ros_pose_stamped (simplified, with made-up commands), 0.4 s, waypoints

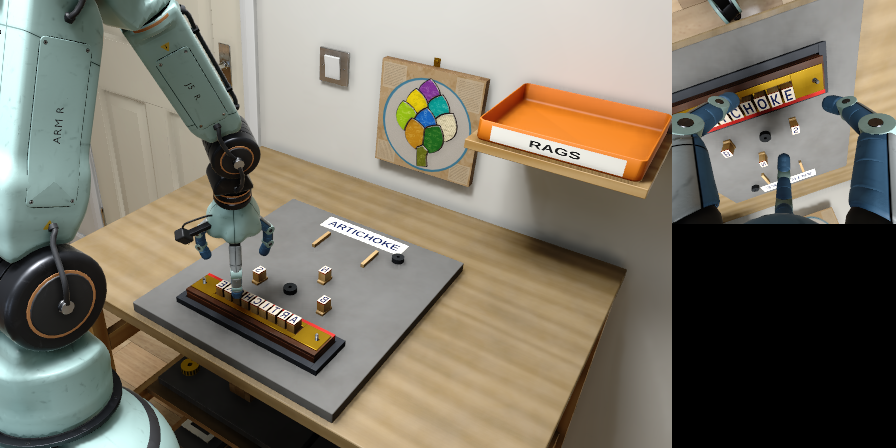R 308 -104 118, 18 9 -98, 90 38 20, 102, tips 0 -63 147, 48 28 146, -50 29 147. Base. Camera -491 -450 739, 83 18 -53, 23 -97 4
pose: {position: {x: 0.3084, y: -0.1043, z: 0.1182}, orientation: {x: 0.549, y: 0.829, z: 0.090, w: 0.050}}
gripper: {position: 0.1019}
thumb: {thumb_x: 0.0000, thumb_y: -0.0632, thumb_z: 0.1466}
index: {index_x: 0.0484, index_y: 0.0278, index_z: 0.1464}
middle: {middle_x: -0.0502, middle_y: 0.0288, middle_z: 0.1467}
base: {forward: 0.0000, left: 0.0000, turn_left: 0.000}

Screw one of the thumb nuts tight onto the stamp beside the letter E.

pose: {position: {x: 0.3218, y: -0.1177, z: 0.1252}, orientation: {x: 0.419, y: 0.901, z: 0.024, w: 0.104}}
gripper: {position: 0.0701}
thumb: {thumb_x: 0.0000, thumb_y: -0.0495, thumb_z: 0.1466}
index: {index_x: 0.0315, index_y: 0.0181, index_z: 0.1463}
middle: {middle_x: -0.0340, middle_y: 0.0193, middle_z: 0.1467}
base: {forward: -0.0001, left: 0.0000, turn_left: 0.000}
